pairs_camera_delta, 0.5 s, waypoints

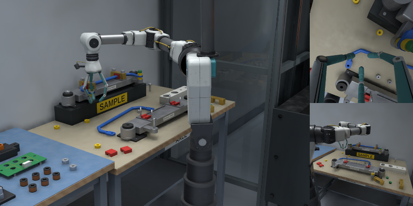R -299 -17 2150, 1 95 32, 61 -26 75, 40, tips 0 -26 200, 23 13 199, -23 13 200. Base. Camera 1648, 0 -95 -32

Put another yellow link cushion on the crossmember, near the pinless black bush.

position x=-178 y=+8 z=+7 rotation rx=+0.1 ry=+0.8 rz=+1.0 grip=+1 thumb thumb_x=+0 thumb_y=+0 thumb_z=+0 index index_x=+0 index_y=+0 index_z=+1 middle middle_x=+0 middle_y=+0 middle_z=+1 | base forward=+0 left=+0 turn_left=+0.0
